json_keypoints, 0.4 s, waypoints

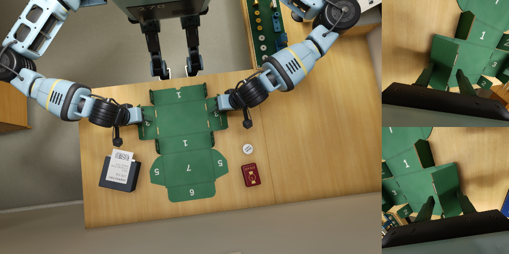R 471 -147 948, 0 36 -93, -1 -93 -36, 55. L 469 142 951, 0 -37 -93, 0 -93 37, 55. Base. Camera 635 16 1827, -13 1 -99, 14 99 0
{"right": {"points": [470.3, -190.1, 1060.6, 471.0, -112.4, 961.8, 470.5, -182.5, 935.1]}, "left": {"points": [468.6, 186.7, 1062.2, 469.0, 107.3, 964.7, 469.2, 176.9, 936.8]}, "base": [0.0, 0.0, 0.000]}

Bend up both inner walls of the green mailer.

{"right": {"points": [470.2, -140.0, 1088.4, 471.5, -68.7, 984.9, 471.2, -140.0, 962.7]}, "left": {"points": [467.8, 134.4, 1090.3, 468.3, 62.2, 987.5, 468.4, 133.2, 964.7]}, "base": [0.0, -0.1, 0.000]}
